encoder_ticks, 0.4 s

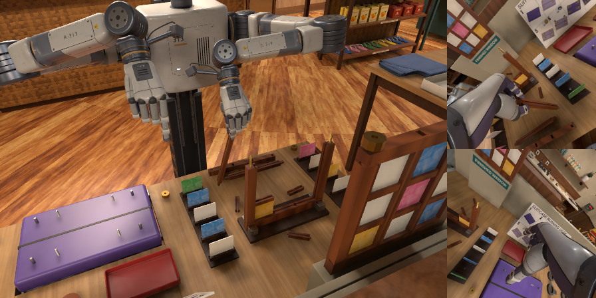R joints 105 55 -80 117 76 -89 60, 524 -211 347, 0 0 -100, 100 0 0, 72, tips 15 -12 123, 15 105 124, 6 43 74, -10 40 66, -22 39 60. L joints 98 24 -94 126 58 -89 97, 443 1 210, 0 0 -100, -99 12 0, 5, tips 15 -32 125, 15 -60 126, 6 -44 71, -10 -41 63, -21 -39 57. Torso joints 710. Base. Camera 1133 -298 719, -74 29 -60, 39 92 -3
3241,2678,1143,3374,2907,1040,2734,72,15,-12,123,15,105,124,6,43,74,-10,40,66,-22,39,60,3158,2319,978,3481,2712,1034,3147,5,15,-32,125,15,-60,126,6,-44,71,-10,-41,63,-21,-39,57,710,0,0,2048

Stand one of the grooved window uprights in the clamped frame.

3241,2677,1143,3375,2907,1040,2734,71,15,-12,123,16,106,124,6,43,74,-10,40,67,-21,39,60,3168,2323,992,3481,2729,1029,3139,0,16,-41,122,16,-52,123,6,-44,68,-10,-41,60,-21,-40,55,710,0,0,2048
